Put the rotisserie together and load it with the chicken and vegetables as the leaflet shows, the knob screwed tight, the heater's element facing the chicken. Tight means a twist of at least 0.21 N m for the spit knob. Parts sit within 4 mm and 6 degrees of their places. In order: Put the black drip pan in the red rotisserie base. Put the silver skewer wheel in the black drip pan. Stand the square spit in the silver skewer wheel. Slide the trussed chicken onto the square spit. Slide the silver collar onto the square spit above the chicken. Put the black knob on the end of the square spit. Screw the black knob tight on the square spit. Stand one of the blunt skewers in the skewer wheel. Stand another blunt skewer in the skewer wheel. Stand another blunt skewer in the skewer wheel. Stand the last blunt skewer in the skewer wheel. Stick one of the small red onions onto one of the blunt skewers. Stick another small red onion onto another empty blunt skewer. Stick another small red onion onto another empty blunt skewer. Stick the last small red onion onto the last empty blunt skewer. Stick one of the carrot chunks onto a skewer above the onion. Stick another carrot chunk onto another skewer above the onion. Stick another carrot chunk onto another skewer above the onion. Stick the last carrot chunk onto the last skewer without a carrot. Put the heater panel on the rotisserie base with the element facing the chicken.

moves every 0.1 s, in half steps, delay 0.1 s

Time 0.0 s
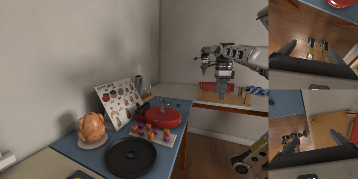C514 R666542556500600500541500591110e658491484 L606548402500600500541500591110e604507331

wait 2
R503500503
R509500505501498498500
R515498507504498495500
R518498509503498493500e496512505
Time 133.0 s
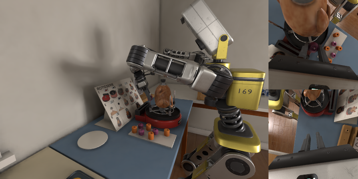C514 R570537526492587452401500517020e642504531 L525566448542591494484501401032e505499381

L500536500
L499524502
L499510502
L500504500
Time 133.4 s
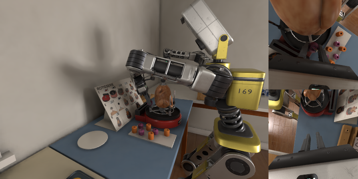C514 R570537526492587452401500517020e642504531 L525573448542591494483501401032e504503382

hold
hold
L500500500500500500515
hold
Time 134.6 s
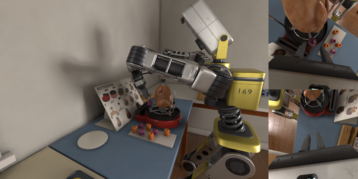C514 R570537526492587452401500517020e642504531 L520561447540591492480500402047e505499381

L477444433502536510500
L476502424504538511500e497488446
L478558428505538509500
L480586432507538508500
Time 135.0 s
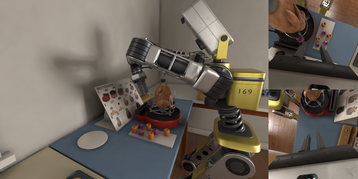C514 R570537526492587452401500517020e642504531 L516555433531594486456501410047e506493372

L479590437507536508500
L481592438507534508500
L481592441504534508500
L481584444504532508500
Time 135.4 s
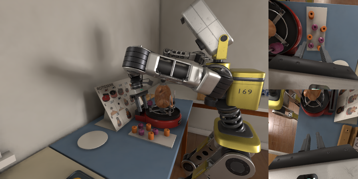C514 R570537526492587452401500517020e642504531 L511575419521596483433502426047e503501360

L483574451505528507500e498524465
Re500492497 L487556462506520505500
L493538474505514504500
L496520486500508503500
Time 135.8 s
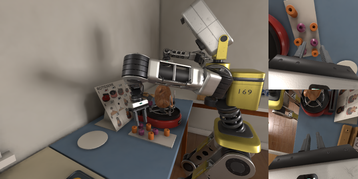C514 R570537526492587452401500517020e642503530 L508590410513598484420501440047e502507353

hold
hold
hold
L500518500
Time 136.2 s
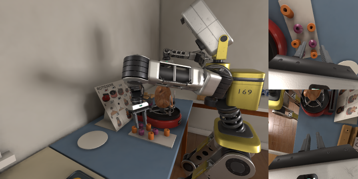C514 R570537526492587452401500517020e642503530 L508591409512598483419500442047e502508352

L500540500
L500552500
L500550500
L502534501
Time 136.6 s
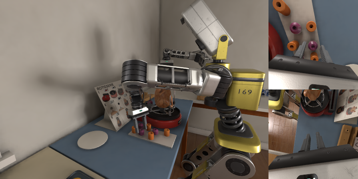C514 R570537526492587452401500517020e642503530 L508600408512598483419500442047e501512354

L500514500502500501460
L500504500500500500460
L500500500500500500460
L500500500500500500490
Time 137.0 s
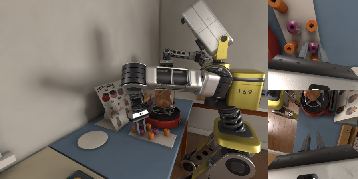C514 R570537526492587452401500517020e642503530 L508603409512598483419500442032e500514355

L500496500500500500490
L505474504500506500490
L512448510500512500500
L525428520500526500500e505460509
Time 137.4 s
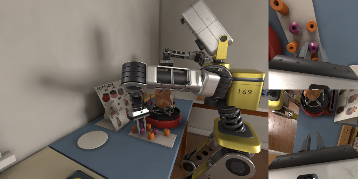C514 R570537526492587452401500517020e642503530 L508599409511598483417500444032e500513355

L536418529500538500500e507452523
L542412534500544500500e509452530
L542412534498544499500e511454532
L541412535498544499500e512456533
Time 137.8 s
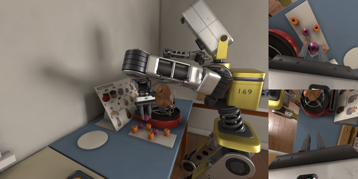C514 R570537526492587452401500517020e642502530 L516581416505598481405499470032e502504358

L541414535500544497500e515456533
L541414535501544498500
L541412535500544500500
L542412537500546500500
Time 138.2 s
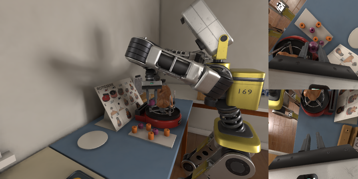C514 R570537526492587452401500517020e642503530 L525561423499598480400500504032e505494366

L544414538500546500500
L544416538500546500500
L545418539500546500500
L549422545500548500500e536462547
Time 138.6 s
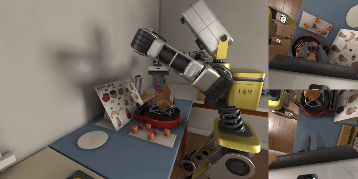C514 R570537526492587452401500517020e642503530 L535542432492598481408500539032e510485375

L552426547498550499500
L558440552500552500500
L564462557500556500500
L569490561500558500500
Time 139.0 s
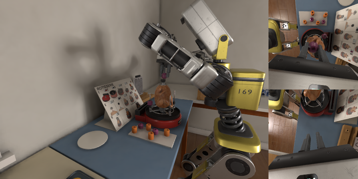C514 R570537526492587452401500517020e642503530 L547528443485598486430500571032e519478386

L569516561500556500500
L560546553501552498500
L549570545503548500500e517526552
L539578534503542500500e512528543
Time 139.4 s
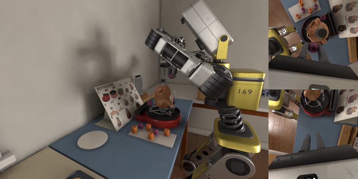C514 R570537526492587452401500517020e642503530 L561533455481598492465500594032e526480402

L530574527501534498500
L522556520501524498500
L514538514501516498500
L508520506500510500500
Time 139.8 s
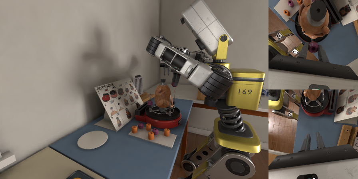C514 R570537526492587452401500517020e642503530 L567548461480598498488500599032e528487410

hold
hold
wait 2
L502508501
L503516503497498503500
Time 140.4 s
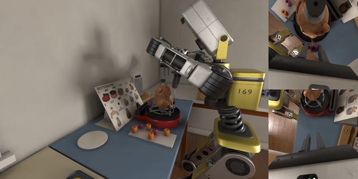C514 R570537526492587452401500517020e642503530 L568549461480598498491500600032e528488412

L503516503
L500514503
L500516500
L500520500
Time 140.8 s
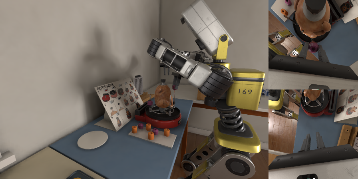C514 R570537526492587452401500517020e642503530 L568553462478598497490501599032e529489413

L500530500
L500540500
L500550500
L500556497
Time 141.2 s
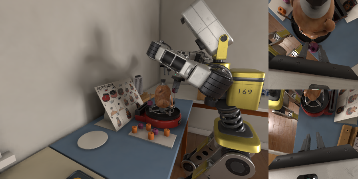C514 R570537526492587452401500517020e642503530 L568559462478598497490501599032e529492415

L500554497
L500548500
L500536500
L500524500
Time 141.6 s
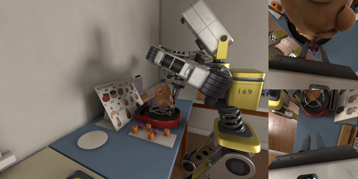C514 R570537526492587452401500517020e642503530 L568571462478598497490501599032e528497417

hold
hold
L500500500
hold
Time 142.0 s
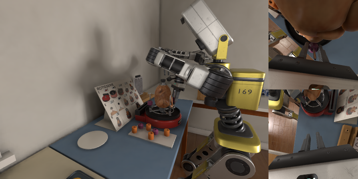C514 R570537526492587452401500517020e642503530 L568574462478598497490501599032e528499418

L500500500500500500515
hold
hold
hold
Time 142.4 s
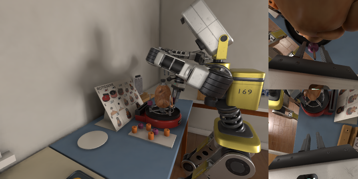C514 R570537526492587452401500517020e642503530 L568574462478598497490501599047e528499418

L500496500
L506472499
L510444500
L507424495500494500500
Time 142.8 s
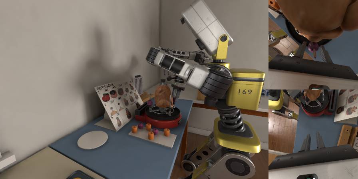C514 R570537526492587452401500517020e642503530 L569572462478598497490501599047e528498418

L497412487502486501500
L486406479502476501500e496450463
L478402470500470500500e492450455
L474402466498468499500e489454450
